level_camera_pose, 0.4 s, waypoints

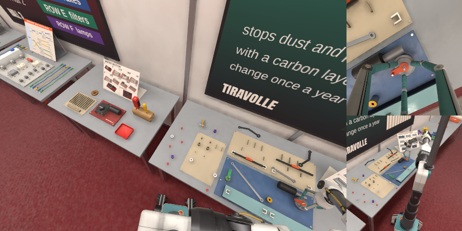R 819 1129 81, 1 100 -2, 3 -3 -100, 42, tips 0 -27 200, 24 14 200, -24 14 200. Base. Camera 1179, -1 83 55, 100 1 0
R705782270501600498503497400042t500500500i500500500m500500500 B500500500

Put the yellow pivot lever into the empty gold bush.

R700775275501600498503497400030t500507500i495497500m505497500
